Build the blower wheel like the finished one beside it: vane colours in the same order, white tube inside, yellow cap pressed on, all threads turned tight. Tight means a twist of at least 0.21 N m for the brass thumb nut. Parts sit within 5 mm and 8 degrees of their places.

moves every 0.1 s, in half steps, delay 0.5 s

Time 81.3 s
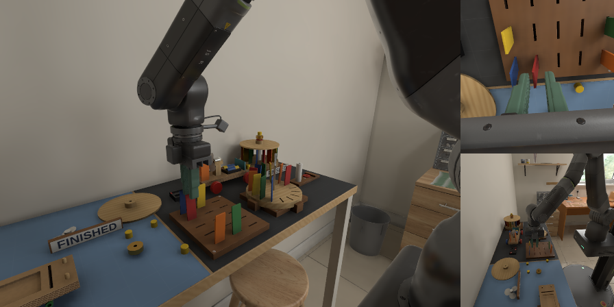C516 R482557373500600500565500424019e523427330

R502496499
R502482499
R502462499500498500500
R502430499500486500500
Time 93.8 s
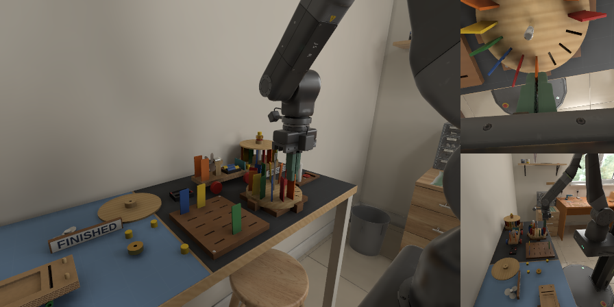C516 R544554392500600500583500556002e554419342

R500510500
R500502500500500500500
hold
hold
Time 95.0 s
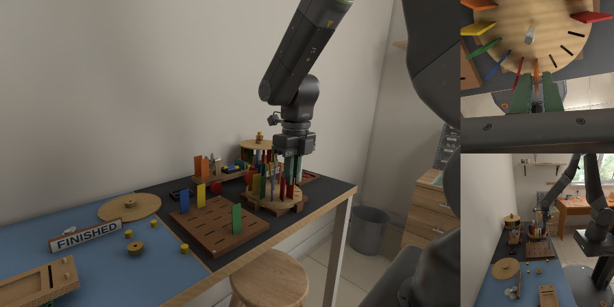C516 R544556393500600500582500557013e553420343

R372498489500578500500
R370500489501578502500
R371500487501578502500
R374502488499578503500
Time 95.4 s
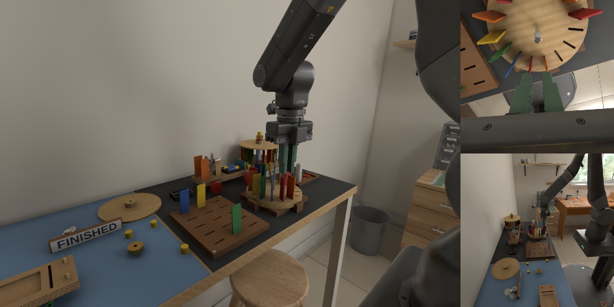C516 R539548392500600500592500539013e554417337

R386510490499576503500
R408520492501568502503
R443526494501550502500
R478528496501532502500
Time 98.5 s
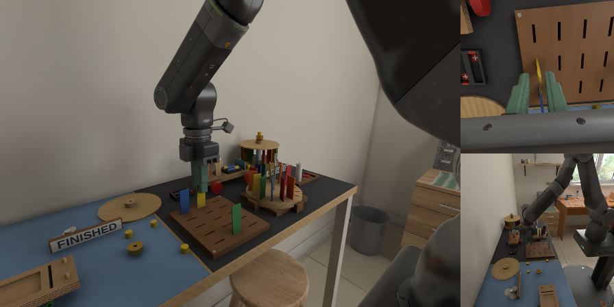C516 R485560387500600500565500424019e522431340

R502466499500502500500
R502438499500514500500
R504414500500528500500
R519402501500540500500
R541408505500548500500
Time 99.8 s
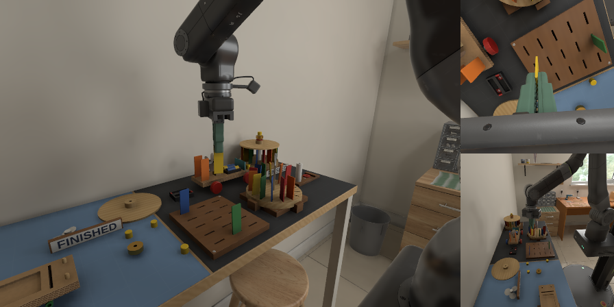C516 R500535390500600500525500403002e542418331

R602522514500546500500
R581544512500546500500
R547562507501536497500
R514568501501524497500
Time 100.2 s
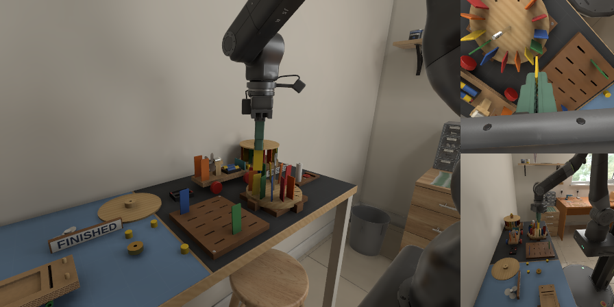C516 R525534394499600500491500400002e554414330

R499556498500512500500
R499540498
R501520497
hold
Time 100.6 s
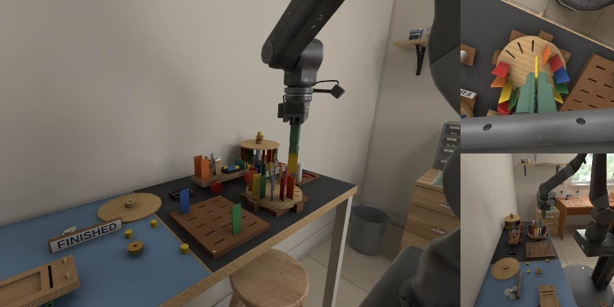C516 R547538397499600500458499409002e560414333

R499498498
hold
hold
hold
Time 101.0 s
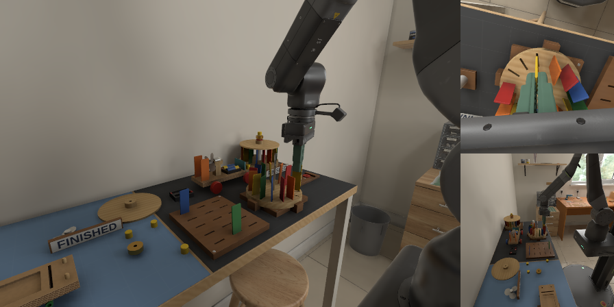C516 R549551397500600499448499415002e557418342

hold
R499498498
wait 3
R499504498
R499510498
R499512498
R502510499
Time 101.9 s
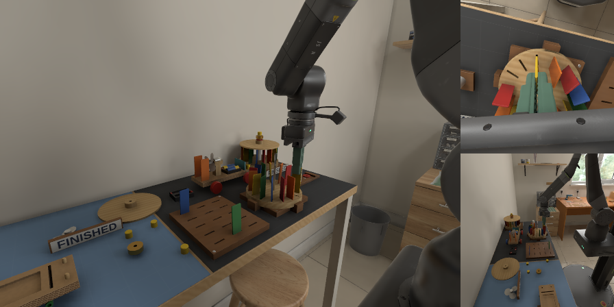C516 R549551397500600500448500415002e557419343

R502508499
R501506497
R499504498
hold
hold
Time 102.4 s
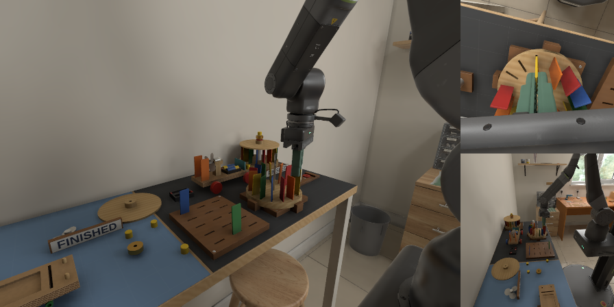C516 R549553397500600500448500415002e556419344

hold
hold
hold
R501504497
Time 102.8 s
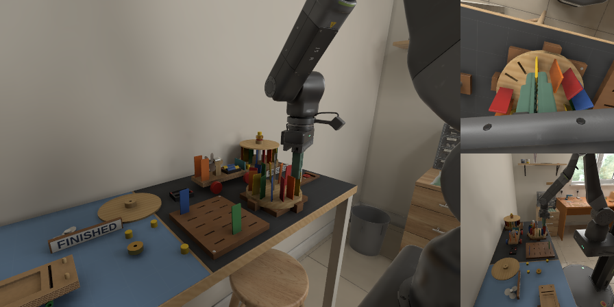C516 R549555397500600500448500415002e555420345

R501510497502500499511
R499508498
hold
R502500499
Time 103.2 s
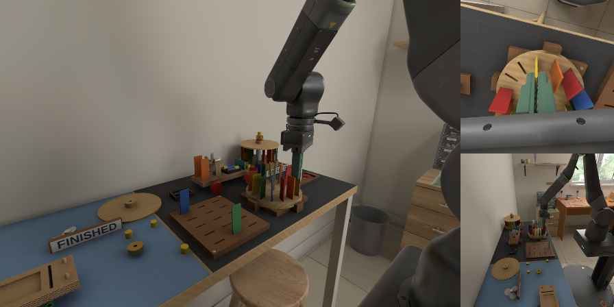C516 R549555397500600500448500415002e555420345

R502498499
R501484497
R497466495500496500500
R484454483500478500500
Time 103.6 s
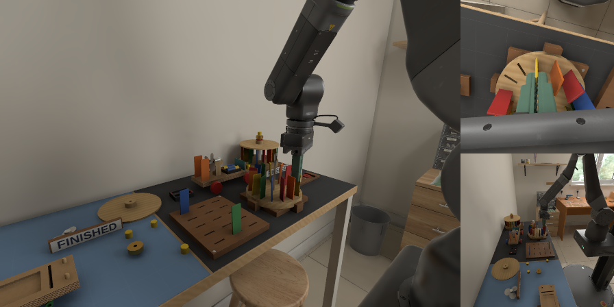C516 R549556397500600500448500415002e555421346

R467450468500458500503
R441466443500442500500
R420488425500436500500
R410500416500434500500
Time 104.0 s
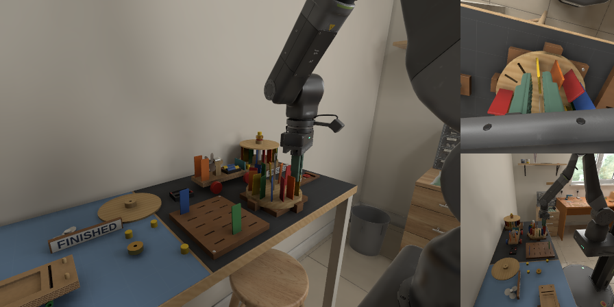C516 R549555397500600500448500415013e555420345

R410500414498434501500
R410500416498432501500
R411500418498432501500
R422510426498436501500
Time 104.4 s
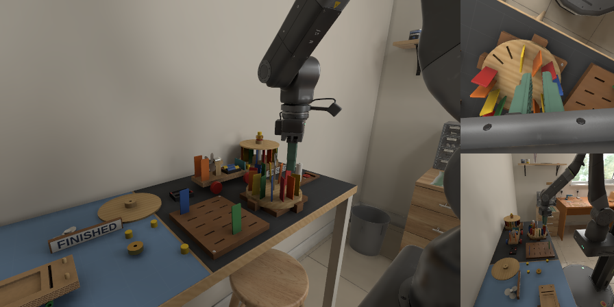C516 R541546391500600500473500404013e556415334

R436520439498442501503
R461528464499458503500
R484528486499474503500
R498518496498488501500
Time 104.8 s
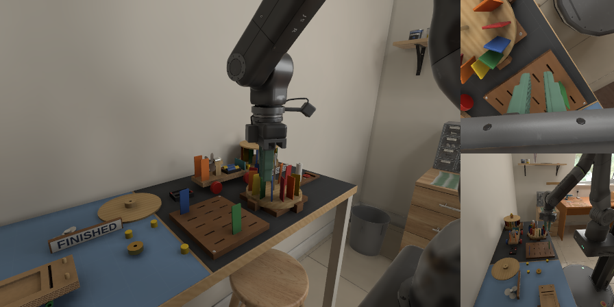C516 R522546373501600500523500403016e550414324

R500506500500496500500
hold
hold
hold
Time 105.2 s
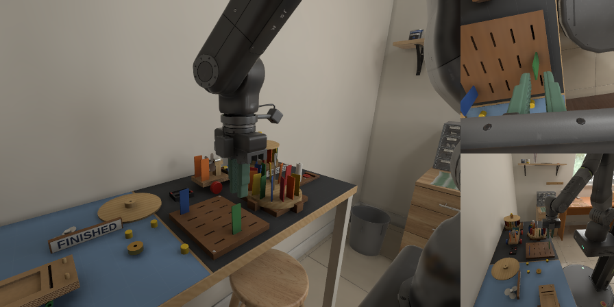C516 R508550360500600500560500420016e543415320

hold
hold
hold
R503500501
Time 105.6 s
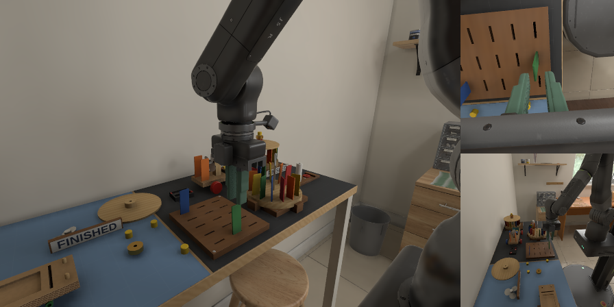C516 R508552360500600500565500424019e540416321

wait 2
R502498499
hold
R502502499
R502514499
R502526499
R500532500
R502532499500500500481
R502520499
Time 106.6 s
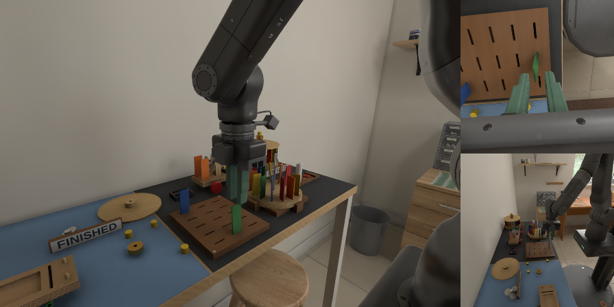C516 R508552360500600500565500424019e541416321

hold
hold
hold
hold
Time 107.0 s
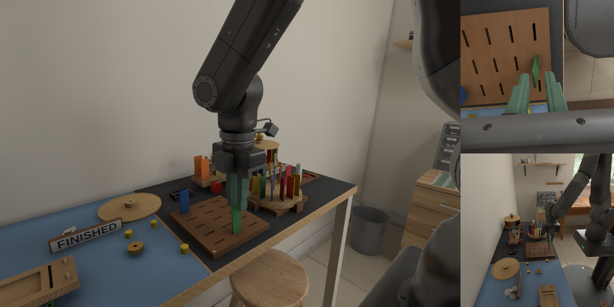C516 R508557360500600500565500424019e536418324

R502496499
R502482499
R502462499500502500500
R502430499500512500500
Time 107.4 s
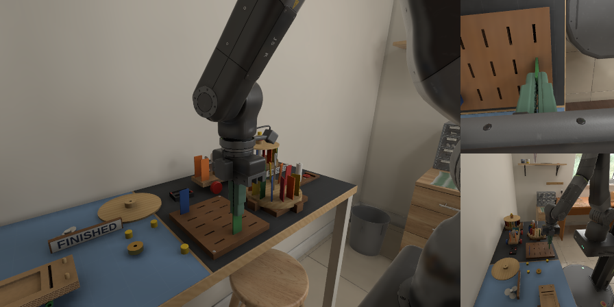C516 R508560360500600500565500424002e534420325

R504404503500522500500
R522402520500530500500
R546418544500536500500
R568450568500538500500
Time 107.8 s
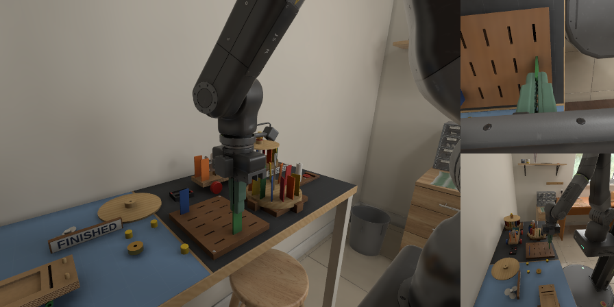C516 R508557360500600500564500424002e536419324

R582480583500534500500
R589496591500532500500
R591500592501534497500
R591500592501534497500
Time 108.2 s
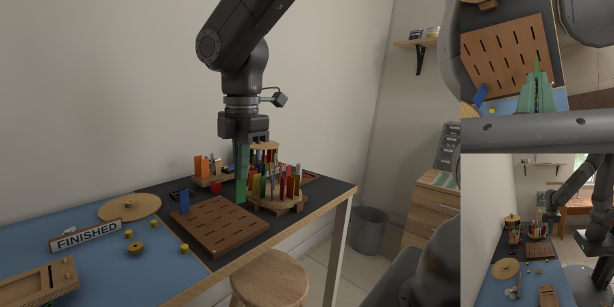C516 R511539363500600500550500413002e550412316

R590502588502532499500
R585516584502534499500
R576534575501536497500
R546560548501530497500
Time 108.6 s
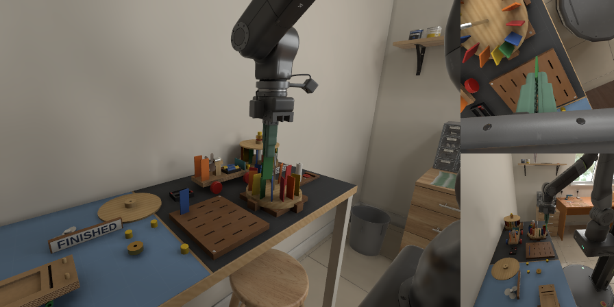C516 R529534381499600499526500403002e558411320

R516576517502520499500
R502568499502510499500
R500546496
R501522497
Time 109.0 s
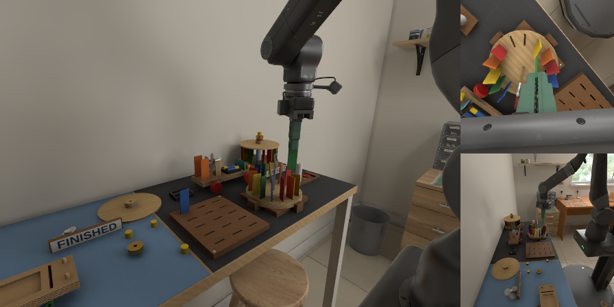C516 R547536399499600499500499400002e561413331

R499506498
R499500498
hold
hold
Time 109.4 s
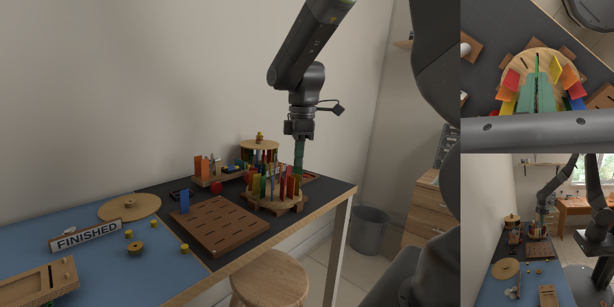C516 R551550404500600500487500401002e558419344

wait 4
R498504496
R498508496
R499512498
R499510498
R499508498
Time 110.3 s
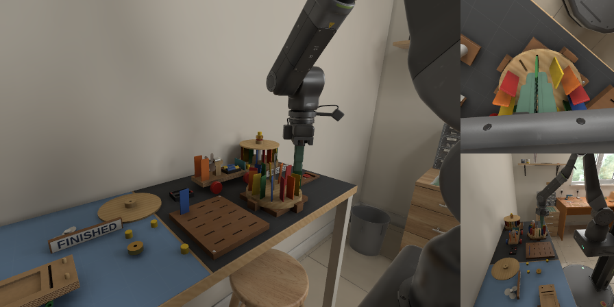C516 R551552404500600500487500401002e557420346

R501506497
hold
hold
hold
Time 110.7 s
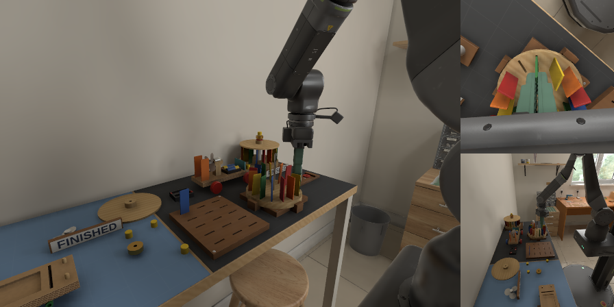C516 R551554403500600500487500401002e556421348

hold
hold
R499506498
R499512498500500500511
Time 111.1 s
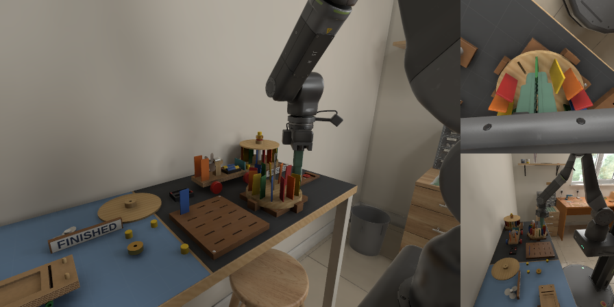C516 R551555403500600500487500401002e556422349

hold
hold
hold
R502496499
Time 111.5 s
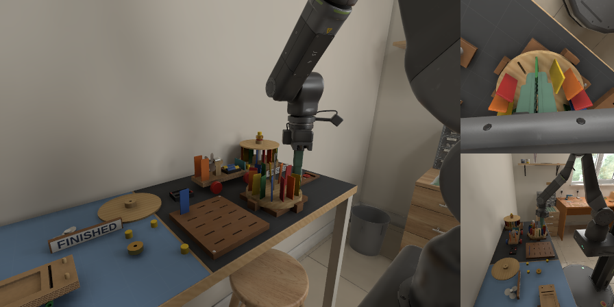C516 R551555403500600500487500401002e556422349

R502482499
R501460497
R501424497500490500500
R491402496500478500500
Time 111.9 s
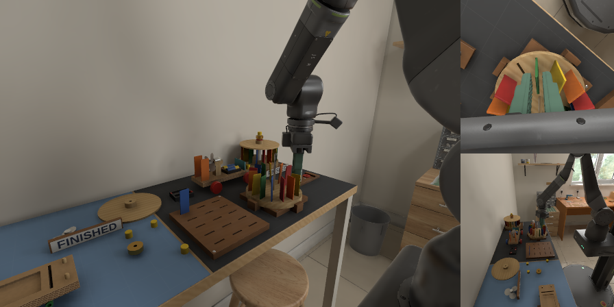C516 R551556403500600500487500401013e555422350

R455422483500470500500
R412460470500468500503
R386490463500468500500
R377506461500470500500
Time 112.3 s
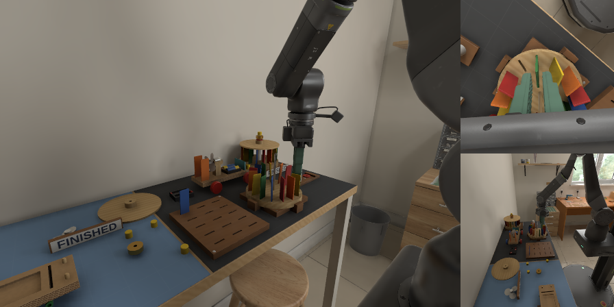C516 R551551403500600500488500401013e557421347

R375512460500470500500
R375512460501470502500
R377514459499470503500
R377514459498470501500
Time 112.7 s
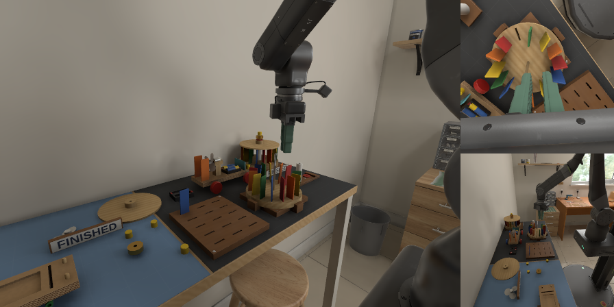C516 R538537399500600500510500401013e558415335

R375514460498470501500
R377516461501470502503
R393530464501470502500
R414546471499470503500
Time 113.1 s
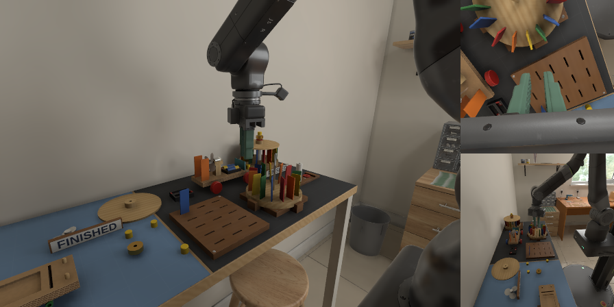C516 R511539391501600501532500405016e547417332

R451550485498478501500
R484542495500486500500
R500522500
R504506498499498503500
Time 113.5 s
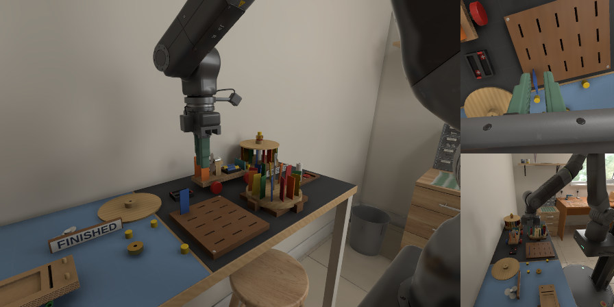C516 R485543382501600501553500415016e533422331

hold
hold
hold
hold
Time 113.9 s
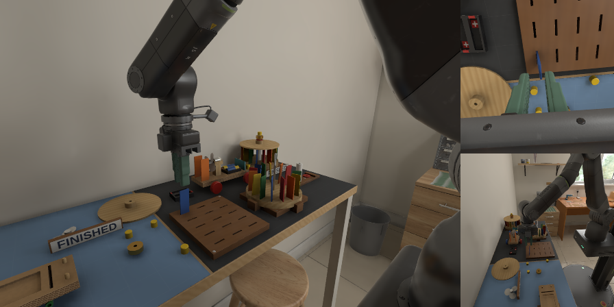C516 R476552379501600500564499424019e522428332

R503500501
hold
R503498501
hold
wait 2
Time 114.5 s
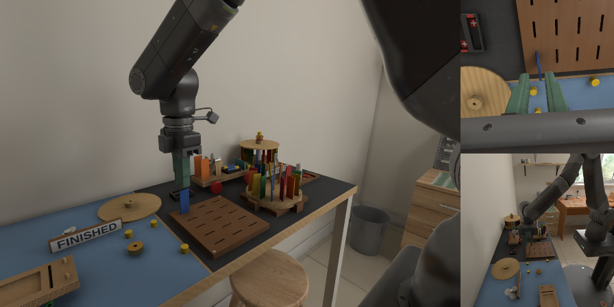C516 R476552379500600500565500424019e522428333

R502514499
R502528499
R502534499
R502530499500500500481
R502518499
R502506499
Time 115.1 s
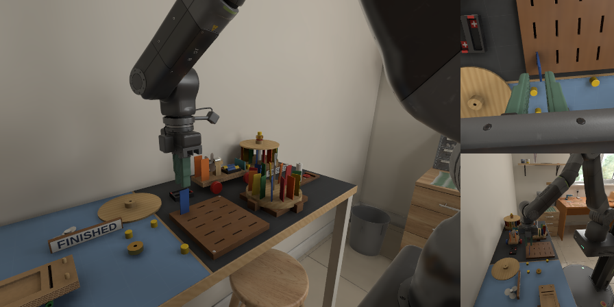C516 R476552380500600500565500424019e522428333

hold
hold
hold
R502496499
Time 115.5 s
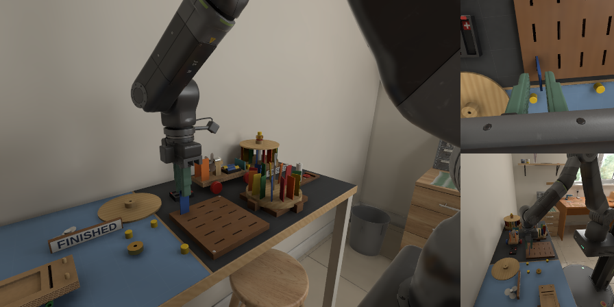C516 R476559380500600500565500424019e519432335

R502482499
R502464499
R502432499500504500500
R504406500500508500500
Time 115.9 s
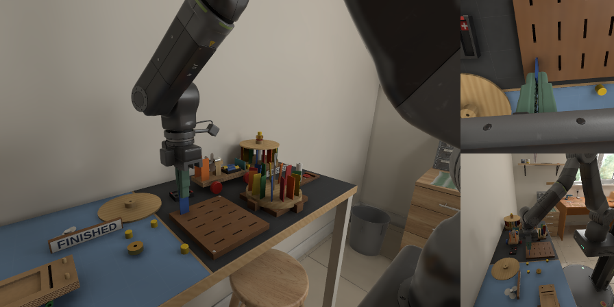C516 R476560380500600500565500424002e518432335

R527400504500512500500
R554412512500514500500
R587446520500514500500
R610480524500514500500
